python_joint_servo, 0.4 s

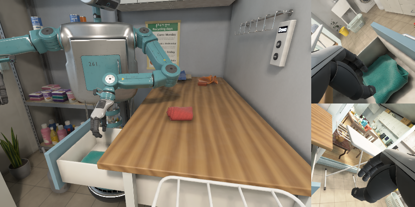R joints 57 73 -48 120 74 -45 10, 506 -261 1007, 22 16 -96, 79 55 27, 28, tips 15 25 124, 21 68 126, 5 68 126. L joints 60 23 -89 113 17 -77 71, 420 -5 812, 3 -2 -100, -92 38 -3, 35, tips 15 -22 125, 21 -72 126, 4 -72 125. Torso joints 292. Base. Camera 1049 116 1163, -92 18 -36, 19 98 -2
right.servo_j([0.993, 1.281, -0.837, 2.089, 1.289, -0.782, 0.172])
right.gripper.move(0.028)
right.move_thumb(0.015, 0.025, 0.124)
right.move_index(0.021, 0.068, 0.126)
right.move_middle(0.005, 0.068, 0.126)
left.servo_j([1.054, 0.397, -1.551, 1.974, 0.290, -1.335, 1.248])
left.gripper.move(0.035)
left.move_thumb(0.015, -0.022, 0.125)
left.move_index(0.021, -0.072, 0.126)
left.move_middle(0.004, -0.072, 0.125)
torso.move(0.292)
base.move(0.000, 0.000, 0.000)

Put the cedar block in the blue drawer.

right.move_thumb(0.015, 0.026, 0.124)
right.move_index(0.021, 0.068, 0.125)
left.servo_j([1.123, 0.385, -1.477, 2.018, 0.429, -1.428, 1.200])
